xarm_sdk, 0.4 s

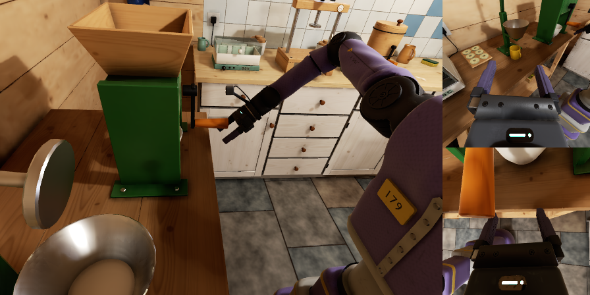R 297 -427 85, 75 15 -65, 10 -99 -12, 68. L 218 317 262, 73 -68 -7, -68 -71 -17, 68. Camera 414 183 521, -14 -77 -62, -99 11 9
right.set_servo_cartesian([297.3, -426.7, 85.4, -169.8, -48.9, -1.9])
right.set_gripper_position(847)
left.set_servo_cartesian([218.4, 317.2, 262.3, -113.0, -79.4, -110.4])
left.set_gripper_position(850)

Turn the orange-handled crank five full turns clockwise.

right.set_servo_cartesian([313.3, -397.0, 120.0, -169.6, -38.6, -6.5])
left.set_servo_cartesian([219.0, 318.6, 261.8, -112.6, -79.4, -110.7])
